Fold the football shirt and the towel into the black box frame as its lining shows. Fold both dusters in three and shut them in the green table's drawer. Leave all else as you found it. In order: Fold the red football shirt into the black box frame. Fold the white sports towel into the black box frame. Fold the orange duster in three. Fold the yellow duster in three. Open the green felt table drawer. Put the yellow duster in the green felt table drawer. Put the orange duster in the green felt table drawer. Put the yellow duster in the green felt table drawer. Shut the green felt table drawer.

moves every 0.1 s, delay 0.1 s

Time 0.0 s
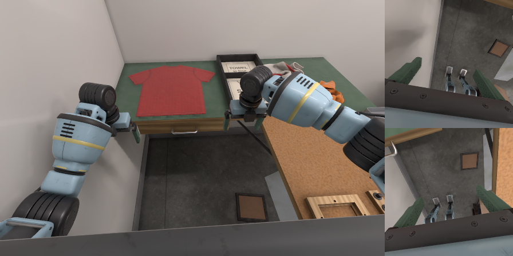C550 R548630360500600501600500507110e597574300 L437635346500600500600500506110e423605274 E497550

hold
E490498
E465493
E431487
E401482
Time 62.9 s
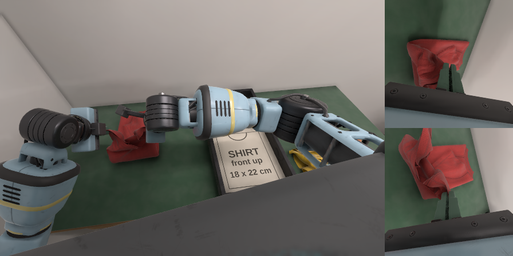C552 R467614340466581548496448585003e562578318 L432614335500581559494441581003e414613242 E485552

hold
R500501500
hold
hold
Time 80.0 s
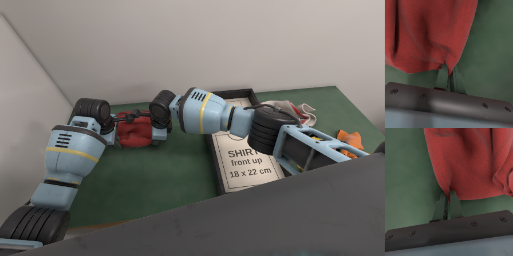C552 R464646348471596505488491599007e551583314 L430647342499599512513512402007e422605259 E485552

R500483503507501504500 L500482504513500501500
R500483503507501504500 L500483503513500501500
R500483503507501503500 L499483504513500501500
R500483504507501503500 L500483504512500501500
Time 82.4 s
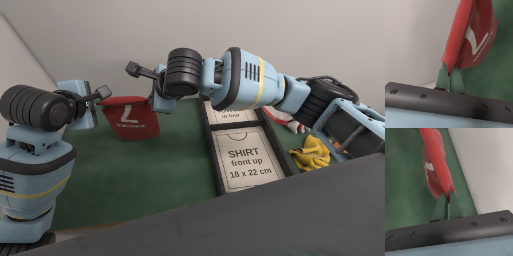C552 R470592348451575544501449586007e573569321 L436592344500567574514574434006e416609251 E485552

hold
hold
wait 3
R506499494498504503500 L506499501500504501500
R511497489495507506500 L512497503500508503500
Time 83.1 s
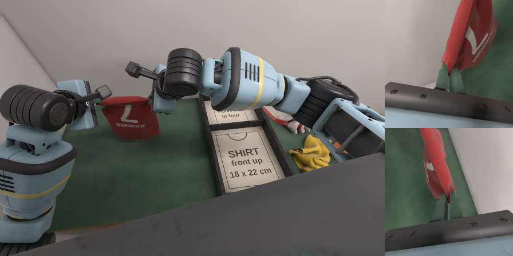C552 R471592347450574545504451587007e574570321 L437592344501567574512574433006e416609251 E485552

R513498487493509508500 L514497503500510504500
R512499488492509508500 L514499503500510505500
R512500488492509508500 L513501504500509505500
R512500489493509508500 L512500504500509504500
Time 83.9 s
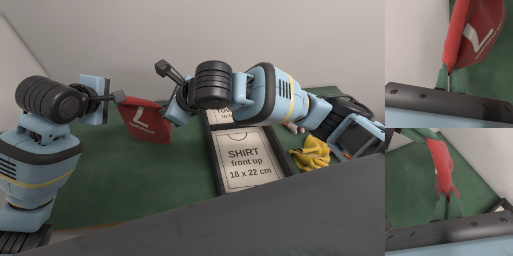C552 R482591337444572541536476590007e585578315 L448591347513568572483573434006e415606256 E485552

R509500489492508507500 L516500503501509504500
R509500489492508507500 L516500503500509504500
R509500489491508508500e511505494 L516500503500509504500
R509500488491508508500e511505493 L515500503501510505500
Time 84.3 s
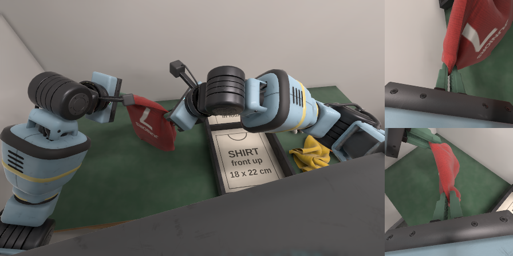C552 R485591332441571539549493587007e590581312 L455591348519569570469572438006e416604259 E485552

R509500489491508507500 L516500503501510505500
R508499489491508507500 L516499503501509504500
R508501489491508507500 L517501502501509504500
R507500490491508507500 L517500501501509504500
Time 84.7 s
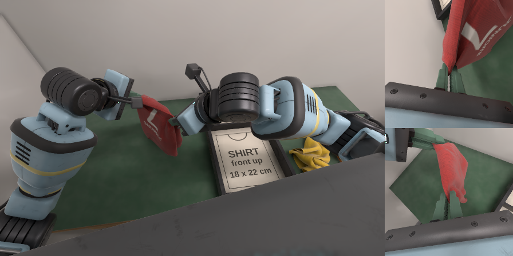C552 R489591328439570537558508581007e593583310 L462591349524569568457571443006e416602261 E485552

R506500491490508507500 L518500501501509504500
R506500491490508506500 L519500501502510504500
R507500491490508506500 L518500501502510504500
R507500490491508507500 L518500501501509504500
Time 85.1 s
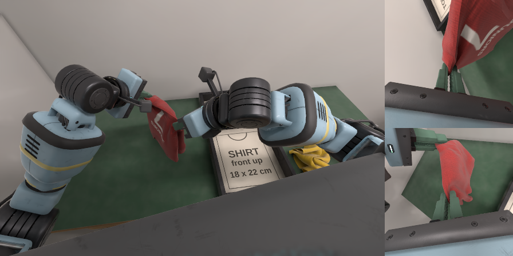C552 R492591323436569534566528570007e597587305 L471591350530569566444568453006e418600264 E485552

R506500491491508507500 L518500501501509504500e508496506
R506500491490507506500 L518500501501509504500
R506499492490507506500 L519500500502509503500
R505500492490508506500 L519500499502510503500
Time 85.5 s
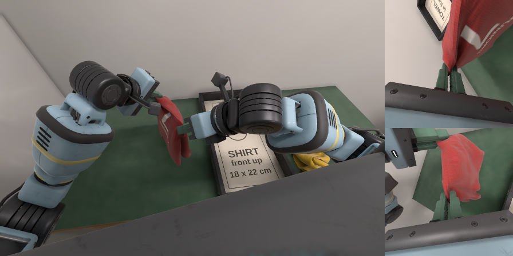C552 R495592319433567531570544556007e600590301 L479592350534570563434566463006e421598267 E485552

R505500493490508506500 L520500498502510504500
R505500493489507506500 L520499498502509504500
R505500493489507506500 L520500498502509504500
R505500493489507506500 L519500499502510504500
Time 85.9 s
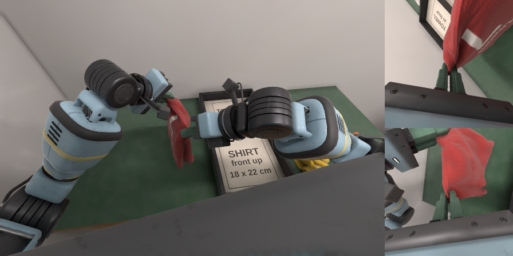C552 R497591316430566528571558540007e603593298 L487591350539570559426562475006e423596269 E485552

R505500493490507506500 L519500499502510503500
R504499494491507505500 L519500498502509503500
R503500496494504503500 L512500499
hold
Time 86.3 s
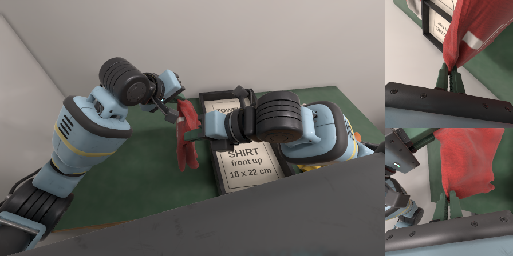C552 R499591314428564526570567525007e605594294 L495591349543571556421559485006e425594272 E485552

L500500500500500500500
R499500500500500500500
hold
hold
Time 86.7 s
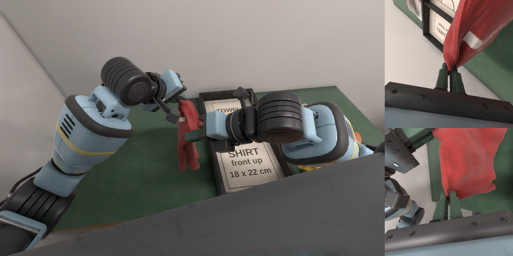C552 R499592314428564526570567525007e605595294 L495591349543571556421559485006e425594272 E485552

hold
hold
hold
hold
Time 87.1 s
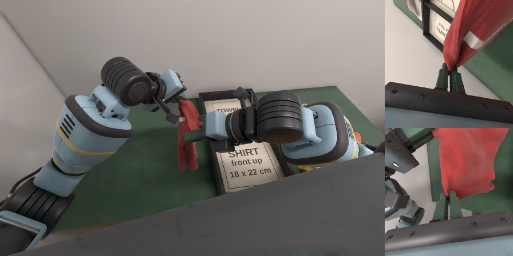C552 R499592314428564526570567525007e605594294 L495591349543571556421559485006e425594272 E485552

hold
hold
hold
hold
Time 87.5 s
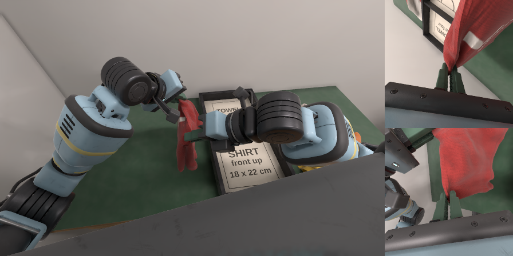C552 R499592314428564526570567525007e605594294 L495591349543571556421559485006e425594272 E485552

hold
hold
hold
hold
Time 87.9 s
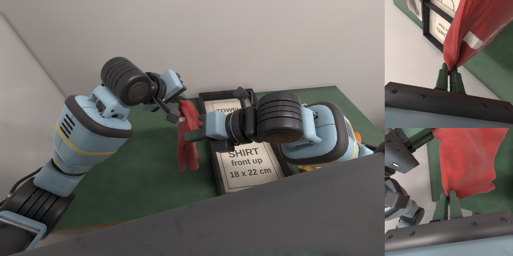C552 R499592314428564526570567525007e605594294 L495591349543571556421559485006e425594272 E485552

hold
hold
R501501500 L500501500
R504505501 L503505501499500501500
R507509501499500500500 L507510501
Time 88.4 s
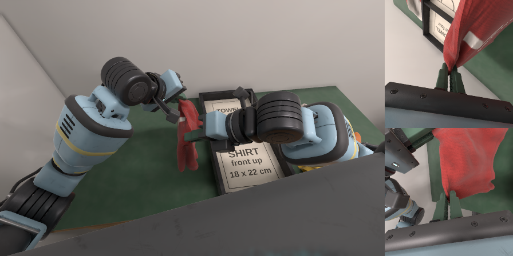C552 R499592314428564526570567525007e607594293 L495592349543571556421559485006e426594272 E485552

R509511501 L509512501498500501500
R507513501 L507513501498500502500
R495516499499499500500 L495515500498501503500e500505497
R483519498498499500500 L484519497497501503500
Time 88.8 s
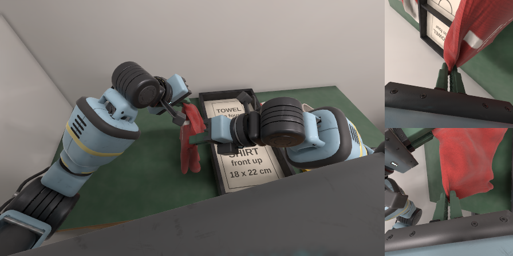C552 R502596314428565526570568524007e610594290 L498596350541573554420557484006e428595272 E485552

R478520497498500499500 L477521497496500503500
R478520497498500499500 L477520497496500503500
R479521497498499499500 L478521497496501503500
R479521496498499499500 L479521497497501504500
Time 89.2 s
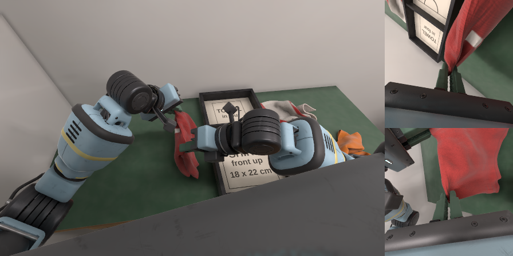C552 R494605313429566523570568523007e603601289 L490605348538578550417552481006e423597269 E485552

R478520496498500499500 L478521497497501504500
R478520497498500499500 L478521497496501503500
R479520498498499499500 L478520497496500503500
R479521497 L478520497496500504500
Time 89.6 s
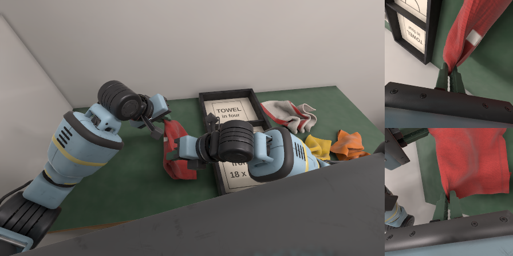C552 R483615311430568520571567522007e591608288 L479615347534583545414547480006e416598264 E485552

R479521497498500499500e482507499 L479521497496501504500
R479520497498500499500 L479521497496501504500
R480518497498499499500 L479518497496501503500
R482517497498499499500 L480517497496501503500
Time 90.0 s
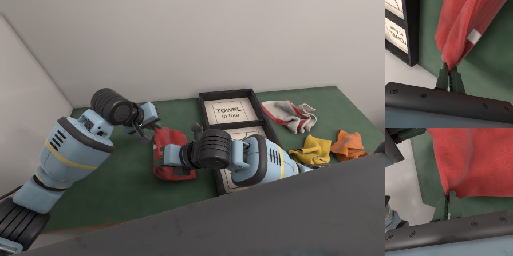C552 R475623311430569518572567521007e585610288 L471623346530587540411541478006e413599262 E485552

R482515498498499499500 L482516498496501504500
R482516497498499499500 L482516498496501504500
R482516497498500499500 L482516498496502504500
R482516498498500499500 L482516497496502504500
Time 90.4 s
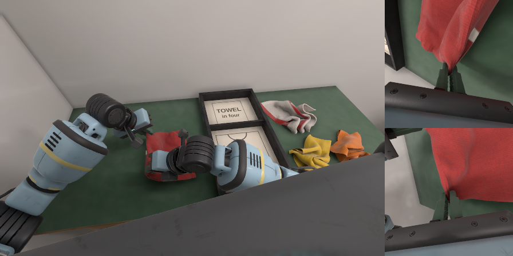C552 R466631309431571514573566520007e576613286 L461631344526591533409534478006e409598261 E485552

R482516498498499499500 L481516497497501504500
R482516498498499499500 L481516498497501504490e497502497
R482515497498499499500 L482516498496501504500
R482515497497499499500 L482515498496501504500
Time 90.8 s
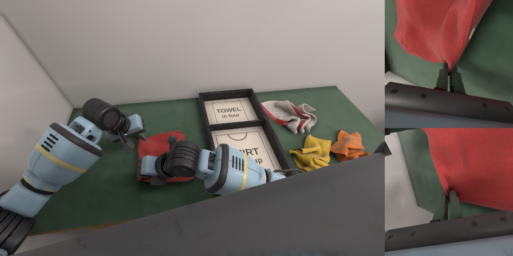C552 R458638308433573511574565518007e568615285 L454639343521594528406528478005e407598259 E485552

R482516497 L481515498496501504500
R483515497498500499500 L483515497496501504500
R490509498 L489509498498501502500
R497503500
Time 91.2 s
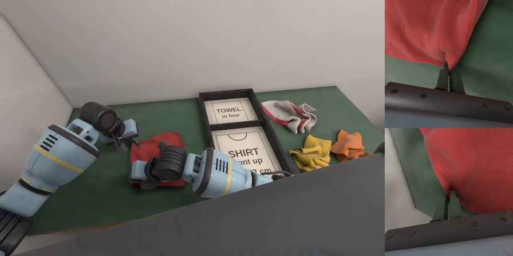C552 R450645307434574509574565517007e561615284 L446645342516596522405521478005e406598259 E485552

R500502500 L500501500
hold
hold
hold
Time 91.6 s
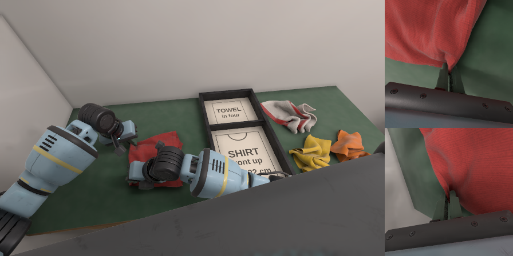C552 R450645307434574509574565517007e561615284 L446645342517596522405522478005e406598259 E485552

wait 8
R500501500500500500503 L500500500500500500510
R500501500500500500511 L500500500500500500512
hold
R502503500500500499509 L500501500500500500509
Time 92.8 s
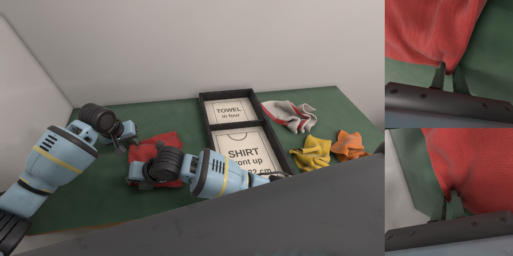C552 R450644307433574509574565517016e561615284 L446645342517596522405522478017e406598259 E485552

hold
R504504501499500498506 L500499500500500501504
R506499501 L500494500500499502500
R509495502500500499506 L499489501500498504504
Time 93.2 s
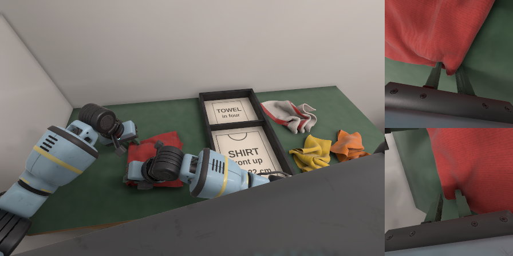C552 R450643307433574508574565517028e561615285 L446645342516596522405521478030e406598259 E485552

R510491503e508496505 L498487501500497505500
R510488502e508495506 L499487501500496504500
R512483502e510495507 L498487502500493504500
R516480502 L497488502500488504500
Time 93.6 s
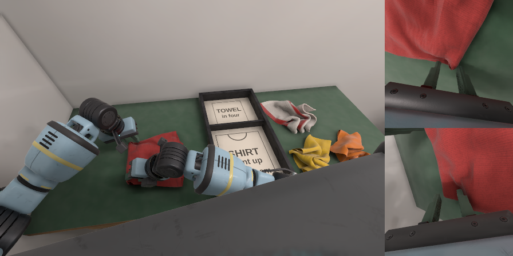C552 R454639307433574508574565518034e565614287 L445640342509597523405515473034e406596261 E485552

R518478503 L497487503500486503500
R521479504500500499503 L497487503501486503503
R529485509503496496500 L497492502501485501500
R538490515506491493500 L497496502501484499500
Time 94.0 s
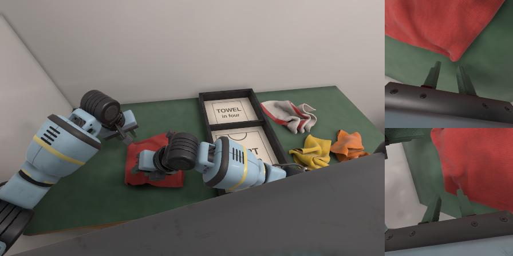C552 R462630309434575509575564518037e573611291 L444634343499597524412511454037e408595263 E485552

R543491519507489492500 L497498502502484498500
R543492519507489492500 L497498502502484497500
R543492518507489492500 L497498501502485497500
R543492518508489491500 L496498501502485498500
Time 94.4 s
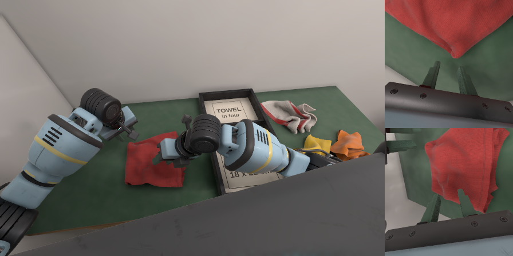C552 R481626317442581507577552537037e587602297 L442633344497596526426515434037e409596263 E485552

R543491519508490491500 L497498501502484498500
R543492519507490492500e531474507 L497498502502484497500
R543492519507489492500 L497498502502484497500
R543492519507489492503 L497498501502484497503
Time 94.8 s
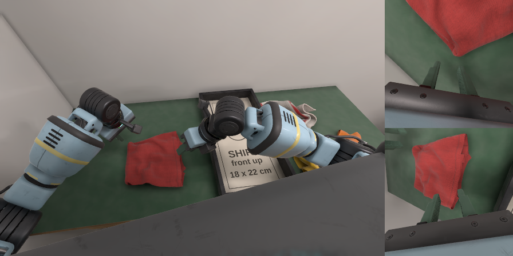C552 R500622326451587509576537554037e601591300 L441632345494596528445520419037e411598262 E485552

R544491519507489491500 L497498501502484497500
R543491519507490491500 L497497501502485498500
R542491519508490492500 L497497501501485498500
R540492518507490492500 L497498501501485498500
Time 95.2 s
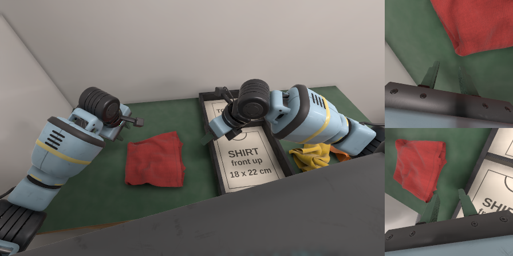C552 R519618334461591512569520569040e612581299 L440631345491595529466524409040e413599262 E485552

R525495511504494495500 L498499501501490498500
R509499504
hold
hold
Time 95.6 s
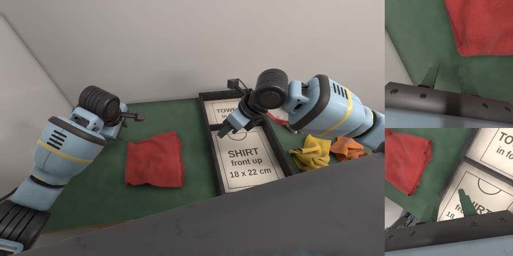C552 R528617338465593514565513575040e616578298 L439631346490595529478526406040e414599262 E485552

L514502490500498495497e506510493
L529503480499496489495
L535504476499495486500
L533502476499495486497
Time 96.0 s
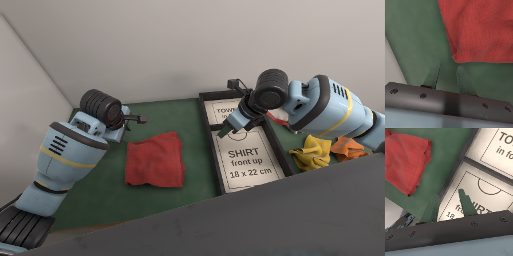C552 R528617338466593514565513575040e616578298 L447631340499596528485528405035e417605258 E485552

L533504476499496486500
L534503477499496486500
L534503477499495487500
L533503477498495487497
